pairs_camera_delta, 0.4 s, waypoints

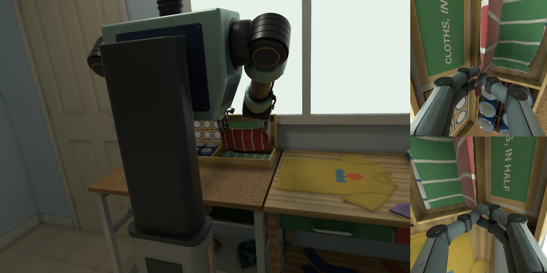R 289 -43 1441, 22 72 66, 29 -69 66, 0, tips 0 -7 143, 12 4 144, -12 3 145. L 100 -39 1521, 28 72 63, -29 69 -66, 0, tips 0 9 147, 12 -5 148, -12 -6 148. Base. Camera 599, -10 -95 -30

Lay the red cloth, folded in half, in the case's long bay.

R: position x=+18 y=+13 z=+42 rotation rx=+6.1 ry=+0.8 rz=-3.4 thumb thumb_x=+0 thumb_y=+18 thumb_z=-10 index index_x=+0 index_y=-13 index_z=-6 middle middle_x=+0 middle_y=-15 middle_z=-8 | L: position x=+18 y=+13 z=+45 rotation rx=+6.3 ry=-0.3 rz=-2.3 thumb thumb_x=+0 thumb_y=-19 thumb_z=-9 index index_x=+0 index_y=+16 index_z=-8 middle middle_x=+0 middle_y=+13 middle_z=-6 | base forward=+0 left=+0 turn_left=+0.0
